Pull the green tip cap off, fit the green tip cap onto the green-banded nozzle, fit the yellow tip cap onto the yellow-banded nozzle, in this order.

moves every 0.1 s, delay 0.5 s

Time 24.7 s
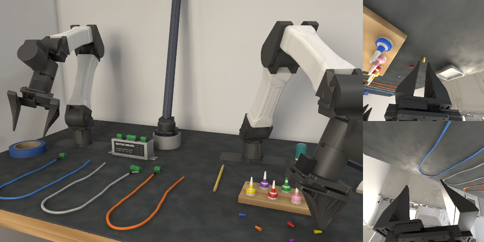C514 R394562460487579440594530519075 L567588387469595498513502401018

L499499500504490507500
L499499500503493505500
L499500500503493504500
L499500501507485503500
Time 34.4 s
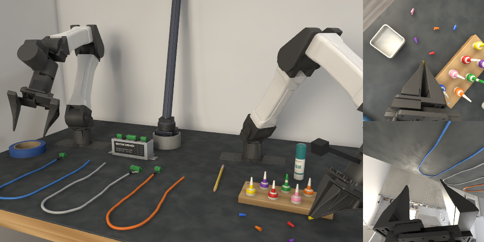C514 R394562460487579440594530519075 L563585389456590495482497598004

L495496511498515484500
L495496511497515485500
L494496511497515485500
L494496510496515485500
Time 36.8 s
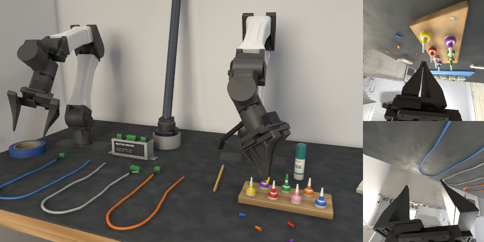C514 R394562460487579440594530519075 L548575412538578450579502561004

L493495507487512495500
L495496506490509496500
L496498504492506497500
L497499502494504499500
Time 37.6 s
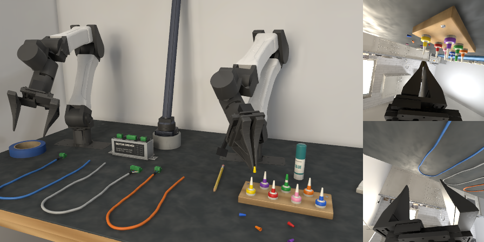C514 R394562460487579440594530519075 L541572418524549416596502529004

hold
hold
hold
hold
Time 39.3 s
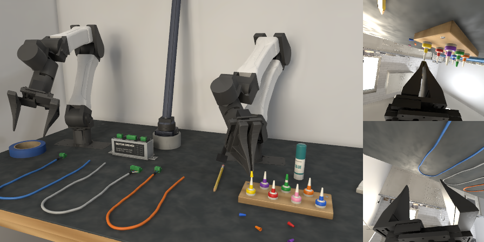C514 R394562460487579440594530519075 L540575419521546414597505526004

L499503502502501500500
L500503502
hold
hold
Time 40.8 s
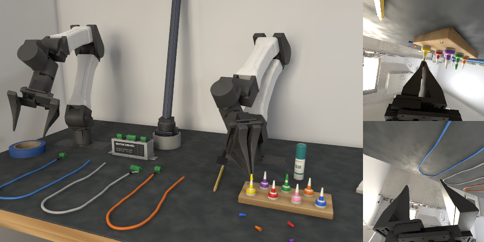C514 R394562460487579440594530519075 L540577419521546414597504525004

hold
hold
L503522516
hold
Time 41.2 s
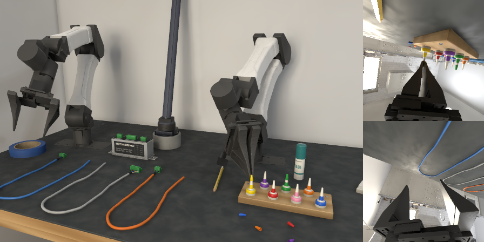C514 R394562460487579440594530519075 L540579420521546414597503525004

hold
L503517512509502498500
L502513508507501499500
L502508505505500500500
L501504502502499501500
L500502500501499501500
L499500498500499502500
L499500498
L499500498499499502500
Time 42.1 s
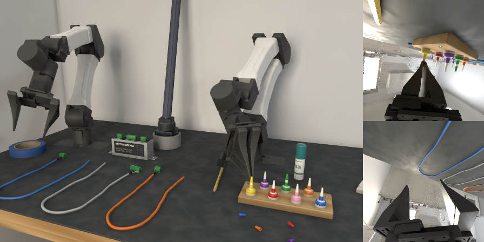C514 R394562460487579440594530519075 L540579420521546414597502525004

hold
hold
L499500498499499502514
hold
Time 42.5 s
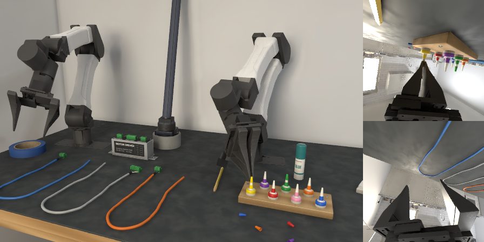C514 R394562460487579440594530519075 L541579419522547414597503526004

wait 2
L499498499
L498491501499500501500
L498483504499501500504
L498473508
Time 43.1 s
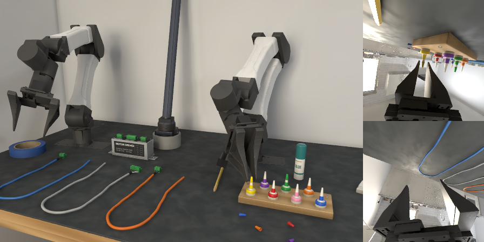C514 R394562460487579440594530519075 L541579419522547414596503526018

L497468511499500500509
L497469512
L498475511500500499512
L499482509500500499500
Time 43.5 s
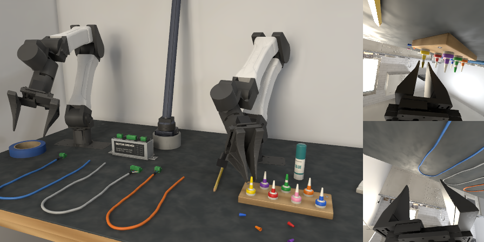C514 R394562460487579440594530519075 L540578419521547414596504526018

L500488506
L501493504
hold
hold
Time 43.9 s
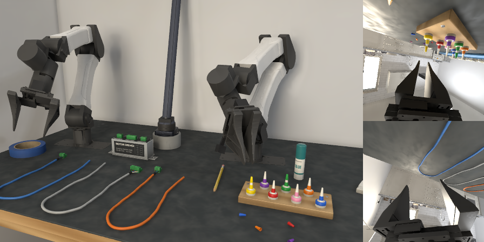C514 R394562460487579440594530519075 L539568423521546413597504525022

hold
hold
hold
hold
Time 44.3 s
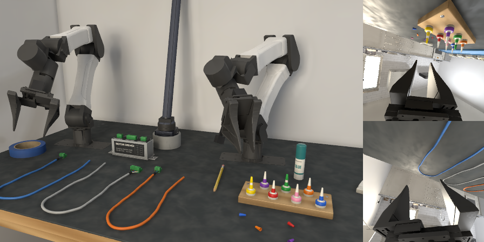C514 R394562460487579440594530519075 L538563425520546413597503525030

hold
hold
hold
hold
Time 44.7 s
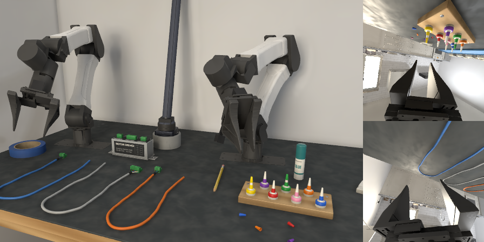C514 R394562460487579440594530519075 L538563425520546413597503524030

hold
hold
hold
hold
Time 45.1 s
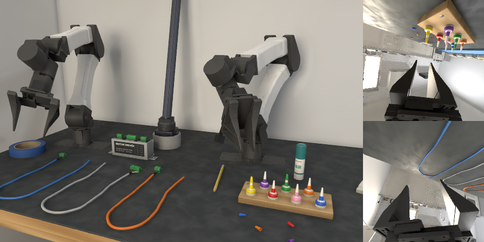C514 R394562460487579440594530519075 L538563425520546413597503524030

done
